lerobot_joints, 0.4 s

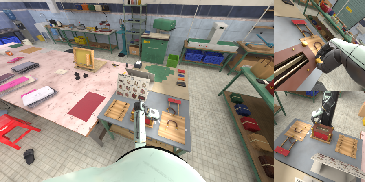R joints -23 8 107 -39 -108 73, 539 62 154, 1 0 -100, 43 -90 0, 13, tips 13 40 147, 31 72 149, 8 73 149, -14 49 72. Torso joints 767. Base. Head 23 46. Camera 105 32 940, 64 27 -72, 39 -92 0
{"j1.pos": -23.0, "j2.pos": 8.0, "j3.pos": 106.7, "j4.pos": -39.2, "j5.pos": -107.7, "j6.pos": 72.9, "grip.pos": 11, "thumb_x.pos": 12.6, "thumb_y.pos": 40.5, "thumb_z.pos": 146.7, "index_x.pos": 31.1, "index_y.pos": 71.7, "index_z.pos": 149.2, "middle_x.pos": 7.8, "middle_y.pos": 73.2, "middle_z.pos": 149.5, "ring_x.pos": -13.6, "ring_y.pos": 49.1, "ring_z.pos": 72.0, "t1.pos": 766.5, "forward.pos": 0.0, "left.pos": 0.0, "turn_left.pos": 0.0, "pan.pos": 23.0, "tilt.pos": 45.8}

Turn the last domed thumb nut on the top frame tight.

{"j1.pos": -23.2, "j2.pos": 10.7, "j3.pos": 103.2, "j4.pos": -40.6, "j5.pos": -112.3, "j6.pos": 79.3, "grip.pos": 0, "thumb_x.pos": 26.9, "thumb_y.pos": 59.5, "thumb_z.pos": 140.6, "index_x.pos": 28.8, "index_y.pos": 63.6, "index_z.pos": 146.5, "middle_x.pos": 6.9, "middle_y.pos": 61.3, "middle_z.pos": 144.5, "ring_x.pos": -13.6, "ring_y.pos": 50.3, "ring_z.pos": 68.5, "t1.pos": 766.6, "forward.pos": -0.2, "left.pos": 0.0, "turn_left.pos": 0.0, "pan.pos": 22.9, "tilt.pos": 45.7}
